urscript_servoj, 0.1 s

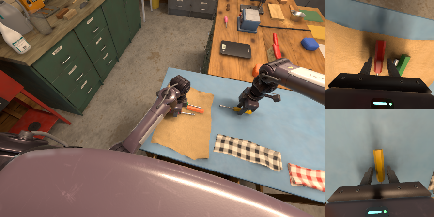R joints 88 31 -119 59 -63 13 31, 589 -290 895, 0 0 -100, -100 -1 0, 40. L joints 13 -7 -21 89 -6 -104 -56, 486 45 893, 0 0 -100, 99 10 0, 42. Torso joints 822. Base. Camera 122 16 1517, 50 14 -86, 27 -96 0
servoj([1.5327, 0.5469, -2.0737, 1.0365, -1.0940, 0.2300, 0.5467]) # right
rq_move(163) # right
servoj([0.2289, -0.1143, -0.3653, 1.5590, -0.1059, -1.8096, -0.9848]) # left
rq_move(158) # left
set_torso([0.822])
set_base([0.000, 0.000, 0.0000])

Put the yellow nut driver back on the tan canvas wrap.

servoj([1.5320, 0.5455, -2.0741, 1.0322, -1.0942, 0.2332, 0.5442]) # right
rq_move(171) # right
servoj([0.2292, -0.1138, -0.3670, 1.5545, -0.1056, -1.8067, -0.9834]) # left
rq_move(169) # left
